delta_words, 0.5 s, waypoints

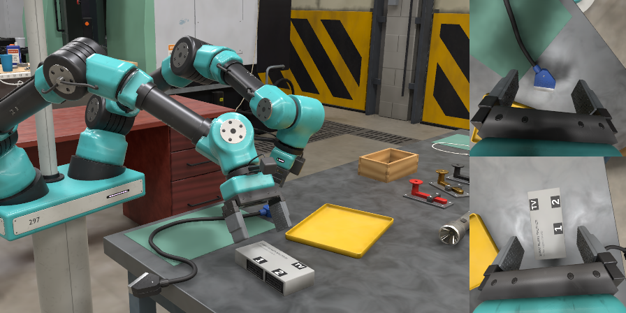R 54 408 914, 32 82 -48, -79 -5 -61, 94. L 91 418 1182, -32 94 9, 29 0 96, 94. Camera 487, 0 28 96, 100 -1 0

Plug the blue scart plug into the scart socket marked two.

R up 1 tipaway 2 cw 3 tipright 3 L down 2 near 1 tipaway 0
